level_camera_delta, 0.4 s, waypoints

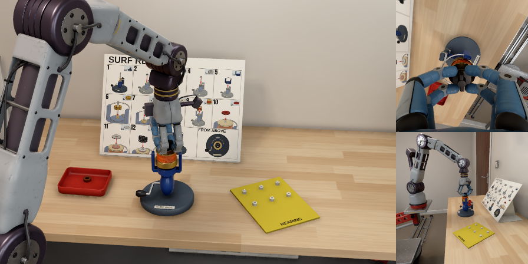R -70 790 1289, -1 100 0, 30 1 -95, 11, tips 18 -14 129, 18 13 130, -18 12 129, -18 -12 130. Camera 952, 1 50 87, 100 -1 0

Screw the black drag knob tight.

R500499500500576500498t500499500i500499500m500499500r500501500
